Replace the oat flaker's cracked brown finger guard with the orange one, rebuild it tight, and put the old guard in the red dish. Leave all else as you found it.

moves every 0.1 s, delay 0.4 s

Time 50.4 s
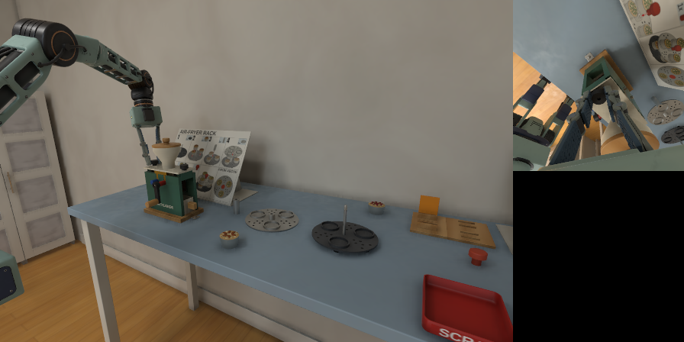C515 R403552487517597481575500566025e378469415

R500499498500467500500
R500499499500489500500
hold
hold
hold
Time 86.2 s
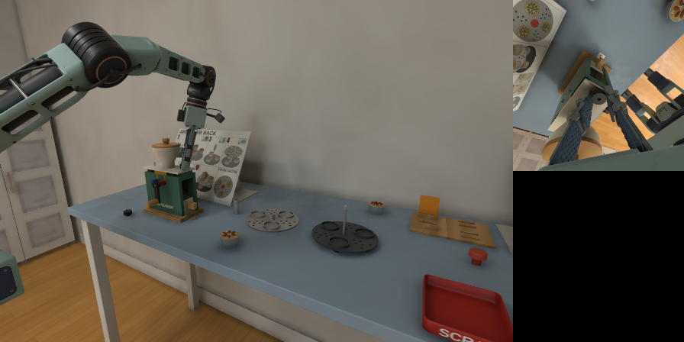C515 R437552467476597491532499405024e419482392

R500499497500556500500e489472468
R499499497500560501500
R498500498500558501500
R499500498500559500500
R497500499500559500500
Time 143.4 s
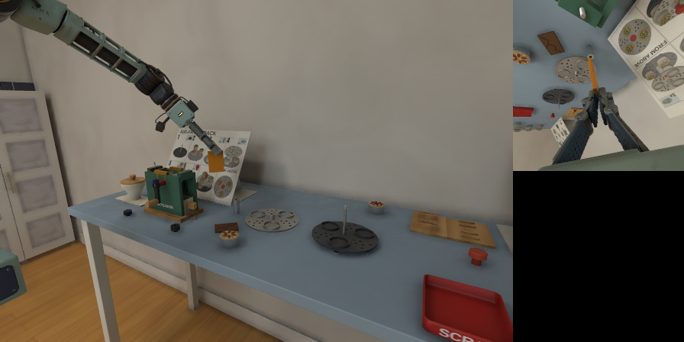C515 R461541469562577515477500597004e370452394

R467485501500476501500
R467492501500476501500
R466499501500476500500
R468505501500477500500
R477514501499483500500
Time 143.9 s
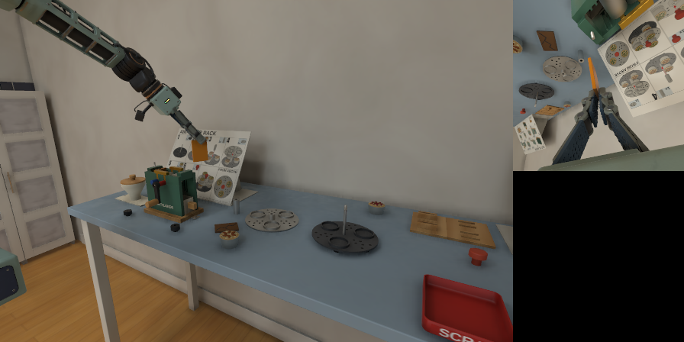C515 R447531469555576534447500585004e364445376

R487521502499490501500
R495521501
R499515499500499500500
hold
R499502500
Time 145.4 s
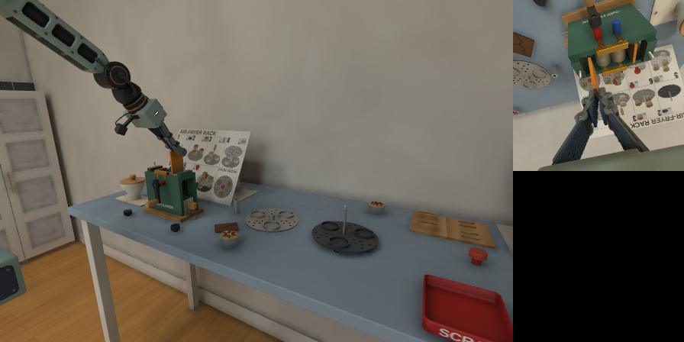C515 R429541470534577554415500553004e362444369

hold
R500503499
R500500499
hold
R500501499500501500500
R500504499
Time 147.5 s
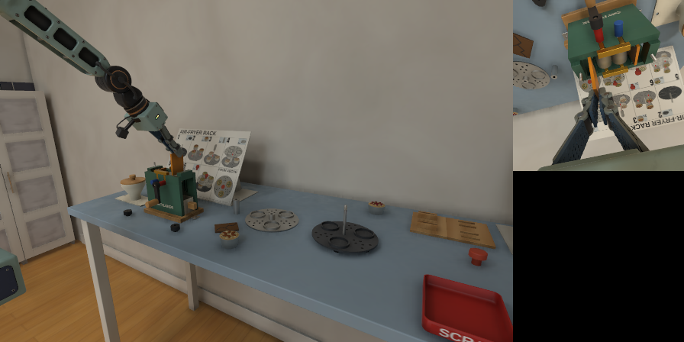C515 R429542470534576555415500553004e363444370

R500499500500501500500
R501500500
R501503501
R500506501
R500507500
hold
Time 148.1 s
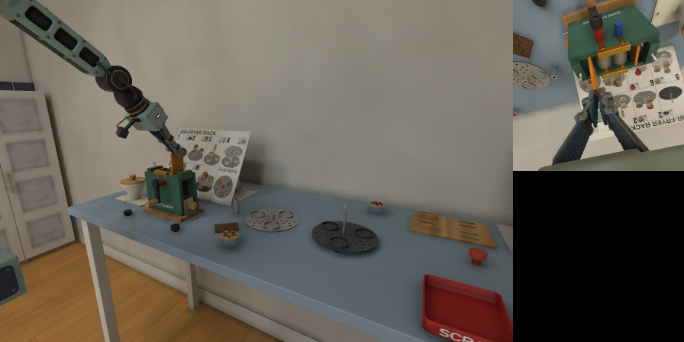C515 R429542470534577554415500553004e363444369

hold
R499503500
R499500500
hold
hold
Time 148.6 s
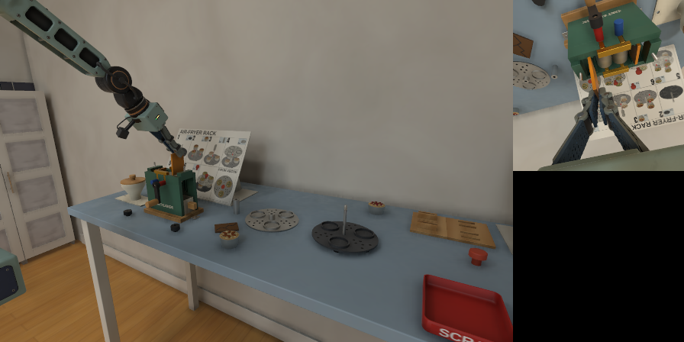C515 R429543470535576555415500553004e363444370

R500503501
R500506501
hold
hold
R499506500
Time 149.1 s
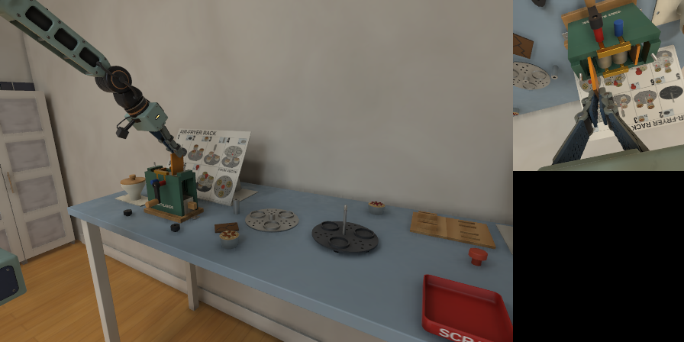C515 R429543470535576554415500553004e363444370

hold
hold
R500503500
R500500501
R501499501501500499500
R501498502502500499500
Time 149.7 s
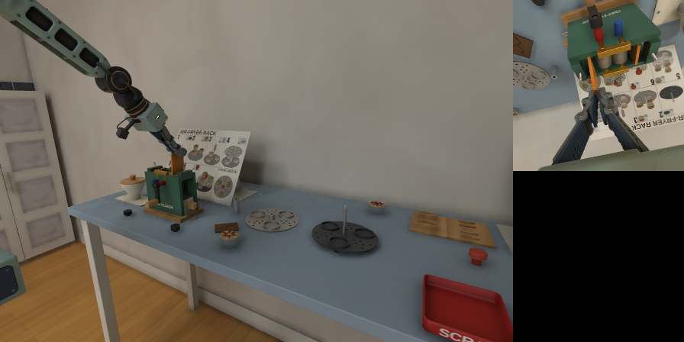C515 R429543470535576555415500553004e363444370

R501498501502500499500
hold
hold
hold
R500502500501500499500
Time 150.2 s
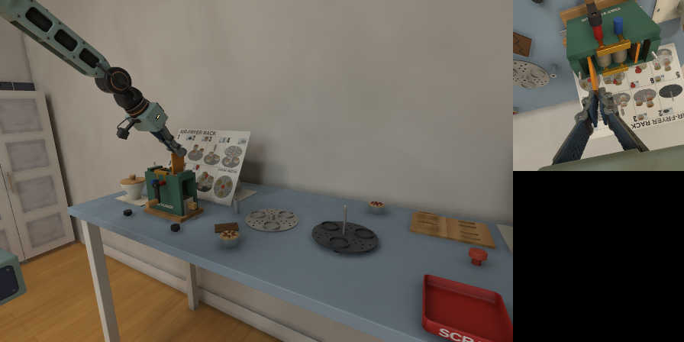C515 R429542471535575556415500553004e363444370

R499505499502500499500
R498507499503500499500
R499507499503500498500
R500503499
hold
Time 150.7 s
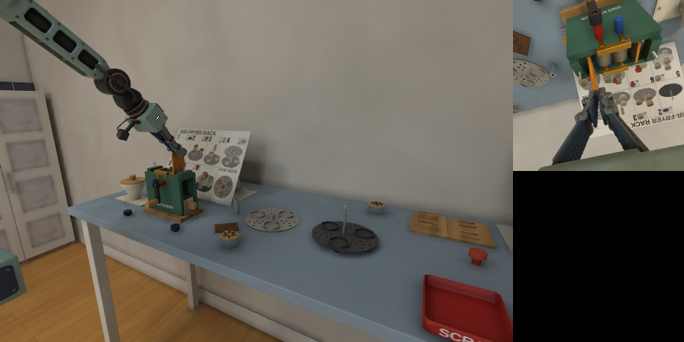C515 R429543471536574557415500553004e363444370

hold
R500500500
R500501500
R500505500
R500510500
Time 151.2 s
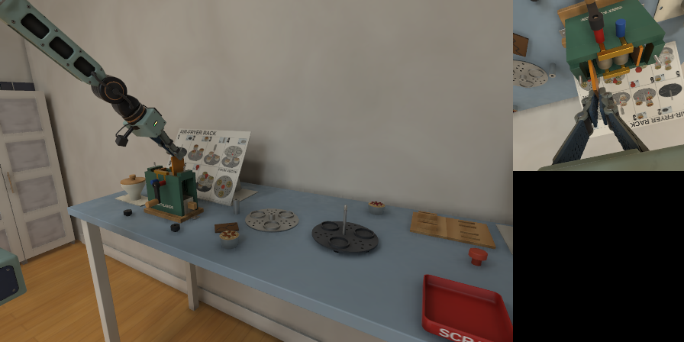C515 R429545470537572559415500553004e363444369

R500515500
R500517500
R500518501
R500518501
R500516501
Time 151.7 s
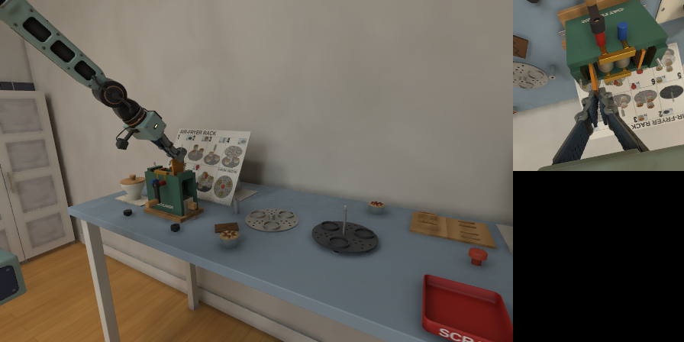C515 R429548470538571559415500553004e364444370

R501513500e514503503
R501510500e512503501
R501508500e507502502
hold
R500503500
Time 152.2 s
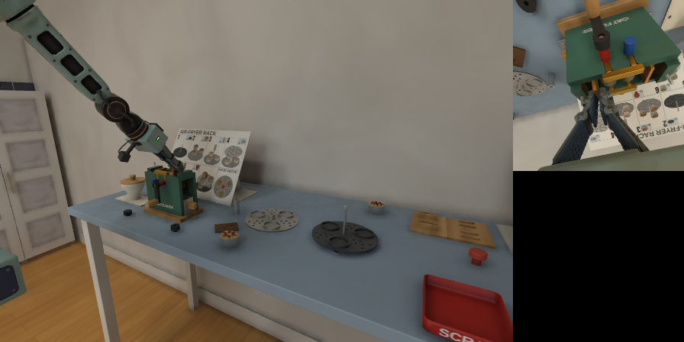C515 R429557470537572559415500553004e371446374

hold
hold
R500502500500500500510
R500501500500500500508
R499501500
R500500500
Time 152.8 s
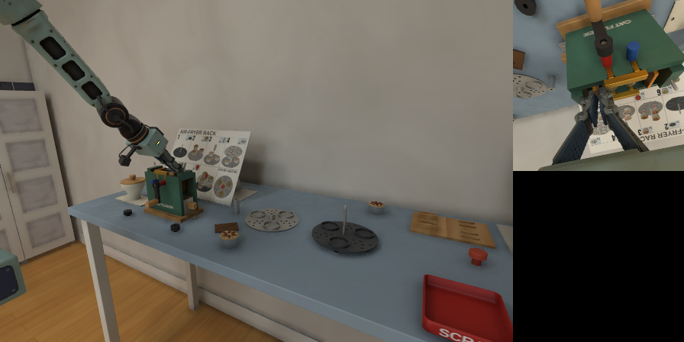C515 R429559470537571559415500553004e374446375

R501500500500500501500
R501499500
R502494500
R501487500
R500477499500500500500
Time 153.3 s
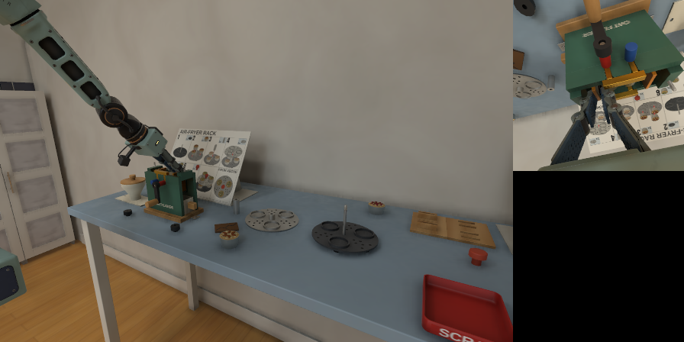C515 R428559470537571559415500553013e373446375

R496474499499500501514
R490479501499500503500
R483490500497500505500
R481495499496500506500
R480495499497500506500
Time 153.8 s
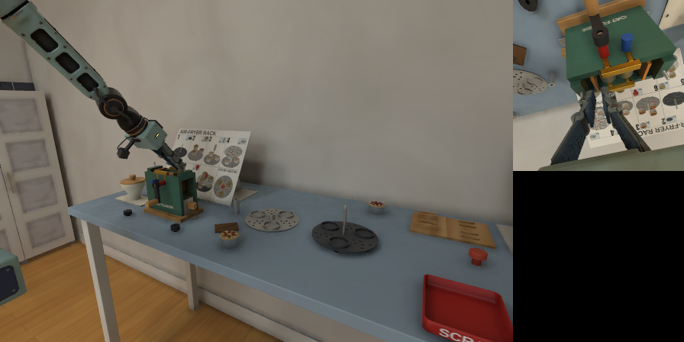C515 R428552470537572559415500553014e369445373

R475497501496501507514
R462500504494503508500
R453504507493504509522
R450507511494506508500
R453510515495508505521
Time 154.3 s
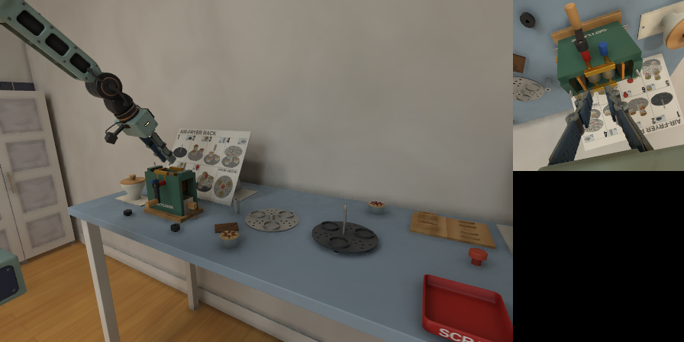C515 R419547469529578555416494553029e361444369

R454513519496510502500
R456515521496511501520
R457517524497512499500
R461518527499513497518
R462519529500515495500
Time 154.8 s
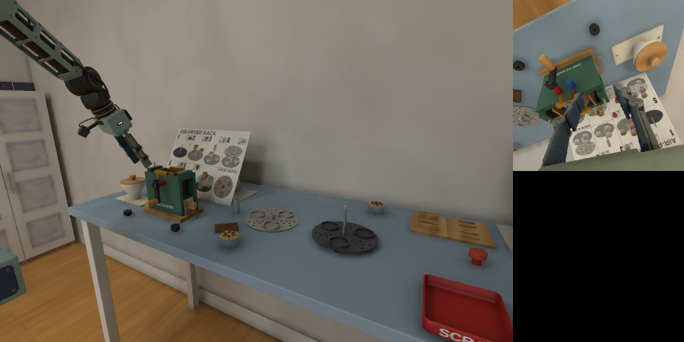C515 R394550475525587543423491563067e358444371

R465520531501516494517
R466520533502517493500
R470519533503517492515e463533548
R474518532503516491500
R479516528503514492507
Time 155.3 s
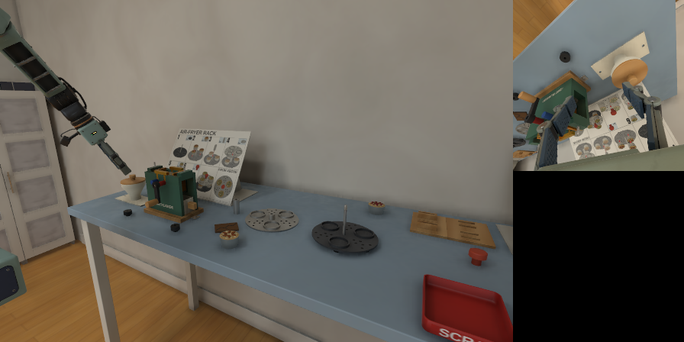C515 R372559488539586531441498581094e352449391

R487511519503509494500
R493506510502505497500
hold
R499500501
hold
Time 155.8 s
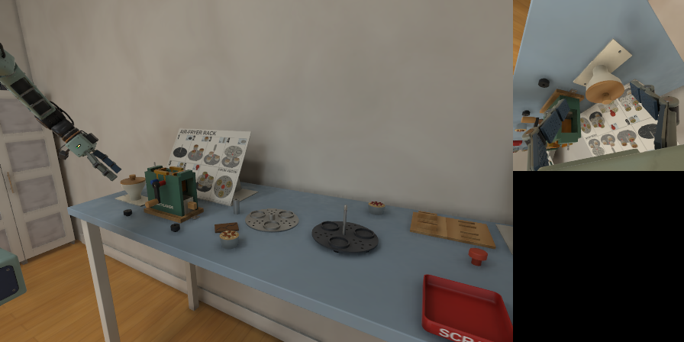C515 R357569505560578520468501595116e333468416

R500500500
R501502500
R504504501
R508509503500500500497
R513515505
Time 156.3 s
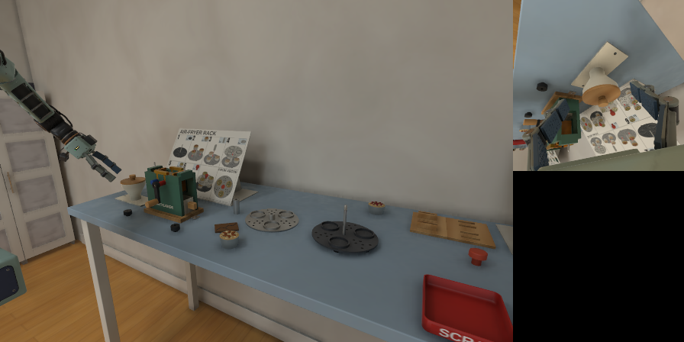C515 R356570506561577519470500595116e330472419

R515518505500499500495
R515517505
R514516504500500500495
R513516504
R511515503
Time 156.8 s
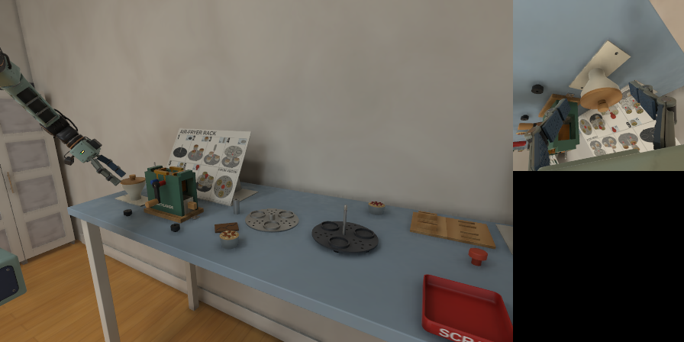C515 R360575508561577519470500595112e331474421

R509511503
R506507502
R503504501
R500501500501500500497
hold
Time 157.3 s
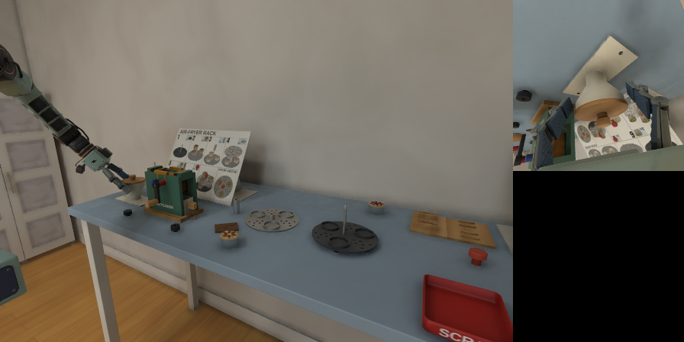C515 R367583510561577519470500595104e332478426

hold
hold
R501500500499500500479
hold
R500500500500500500500
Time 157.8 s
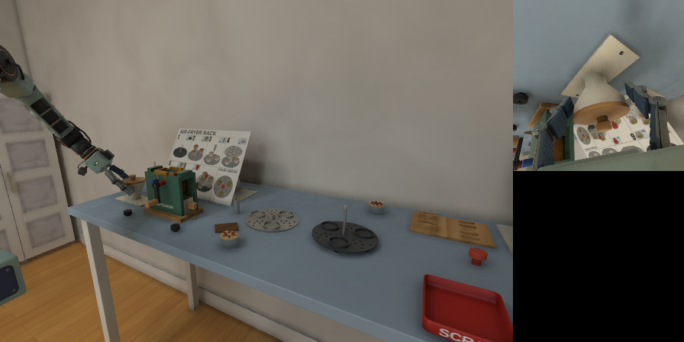C515 R368585511561577520470499595101e333479426

hold
hold
hold
R500500500500500500490
hold
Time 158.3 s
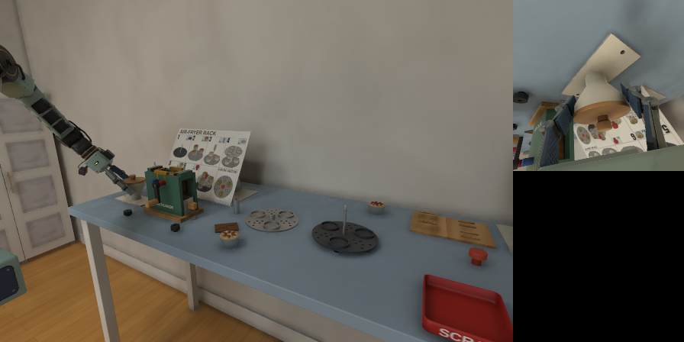C515 R368584511561577519470500595087e333479427

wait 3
R500494500
R500485500
R501473499
R503463498
R506457496
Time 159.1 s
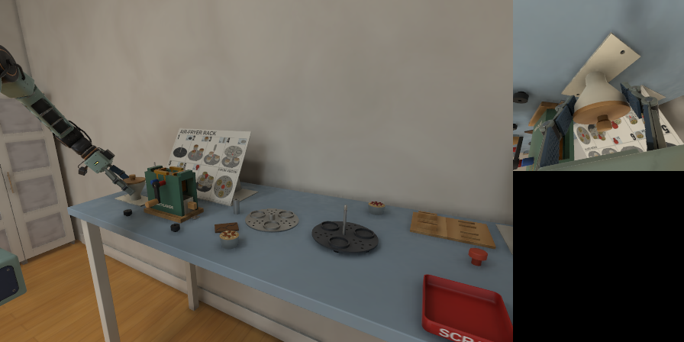C515 R368584511561577519470500595087e333479427

R509454494
R511453493
R513453491
R516454490
R518455488
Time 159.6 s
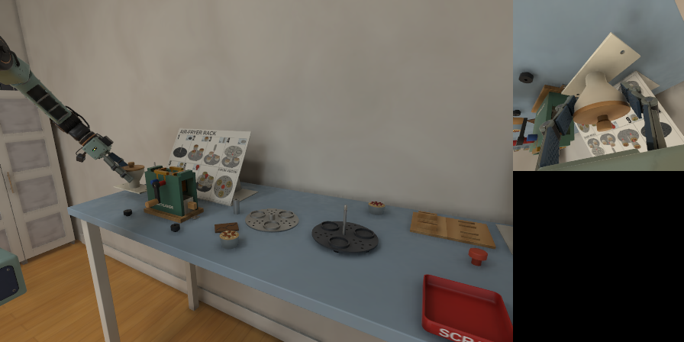C515 R369569510561577520470500595087e336471421

R521458485
R525462482
R531471478500500500500
R535480474
R537491472500500499500
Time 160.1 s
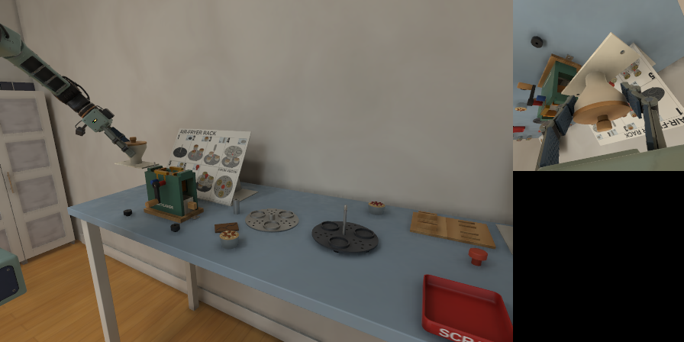C515 R377544505561577520470500595087e342460409

R538499471
R538505470
R538508469
R536508471
R532507475
